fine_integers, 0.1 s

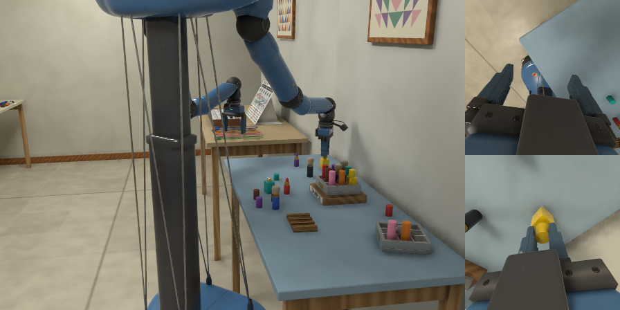R 628 -290 77, 0 0 -100, 99 12 0, 23. L 513 139 162, 0 0 -100, 0 -100 0, 94. Base. Camera -1246 -973 625, 81 52 -27, 54 -84 -1
62844,-29002,7712,20808,23511,-11,2285,51334,13914,16172,31413,12,1,9400,0,0,0

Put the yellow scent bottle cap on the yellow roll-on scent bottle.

62666,-29027,7276,25803,17894,-21,1414,51357,13897,16146,31415,12,-4,9400,10,11,5
